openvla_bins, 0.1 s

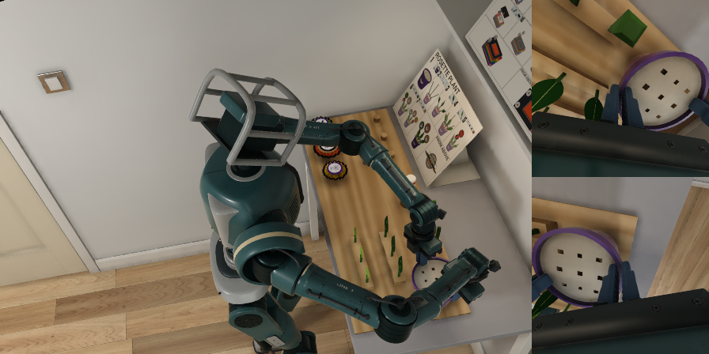R 531 332 1605, 4 56 83, 51 70 -50, 7. L 462 246 1688, 16 71 68, 48 55 -68, 7. Base. Camera 1609, -10 -64 -76

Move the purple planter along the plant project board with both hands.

128 126 126 128 128 128 1 128 126 126 128 128 128 0 128 128 128
